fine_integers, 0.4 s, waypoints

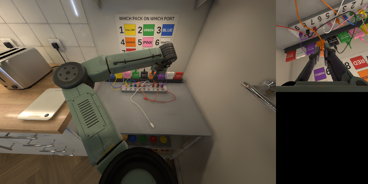R 779 -109 176, 62 3 -78, 26 93 25, 12. Base. Head 1 45. Camera 238 1 528, 71 1 -70, 1 -100 0
77928,-10900,17619,4340,24411,1982,1193,0,0,0,99,7775

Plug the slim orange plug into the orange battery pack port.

80667,-11306,18131,12211,19571,6222,0,6,-8,-1,81,7775
